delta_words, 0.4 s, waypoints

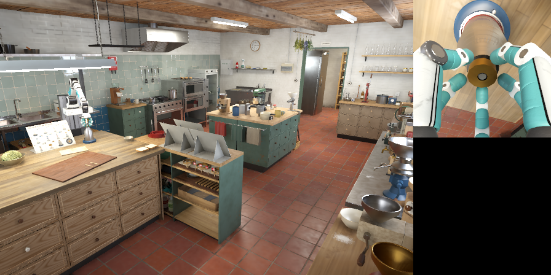R -1391 770 2995, 0 100 0, -38 0 93, 44, tips 0 -30 146, 28 -9 146, 18 24 146, -18 24 147, -29 -9 147. Base. Camera 975, 0 30 96, 100 0 0

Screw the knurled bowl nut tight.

R left 1 cw 1 close 24t500507501i493502501m496494501r505493500l507502500 B500500500
